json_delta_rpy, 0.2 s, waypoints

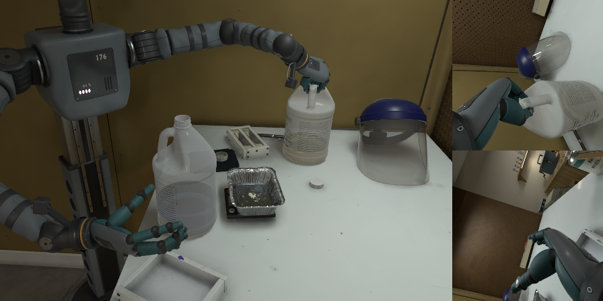R 573 -91 209, 15 93 34, 98 -11 -15, 96, tips 15 -13 123, 21 106 124, 4 106 125, -13 107 122, -28 104 102. L 414 556 245, -44 43 -79, -70 -71 0, 0, tips 15 -40 122, 17 -52 123, 6 -45 63, -10 -43 55, -22 -42 51. Camera 1076 -378 643, -66 58 -48, 66 75 1

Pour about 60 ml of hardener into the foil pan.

{"right": {"position": {"x": -0.2, "y": 0.1, "z": -0.1}, "rotation": {"roll": 0.1, "pitch": 0.0, "yaw": 0.0}, "thumb": {"thumb_x": 0.1, "thumb_y": 0.9, "thumb_z": 0.2}, "index": {"index_x": 0.1, "index_y": -0.7, "index_z": 0.0}, "middle": {"middle_x": 0.1, "middle_y": 0.2, "middle_z": 0.0}, "ring": {"ring_x": 0.1, "ring_y": -0.7, "ring_z": 0.0}, "little": {"little_x": 0.1, "little_y": 0.1, "little_z": 0.0}}, "left": {"position": {"x": -0.9, "y": 0.3, "z": -0.8}, "rotation": {"roll": 0.0, "pitch": -0.1, "yaw": 0.4}, "thumb": {"thumb_x": 1.0, "thumb_y": 3.1, "thumb_z": -0.5}, "index": {"index_x": -1.0, "index_y": -5.5, "index_z": 0.5}, "middle": {"middle_x": 0.0, "middle_y": 0.0, "middle_z": 1.0}, "ring": {"ring_x": -0.2, "ring_y": 0.6, "ring_z": 0.1}, "little": {"little_x": 0.8, "little_y": 0.8, "little_z": -0.2}}}
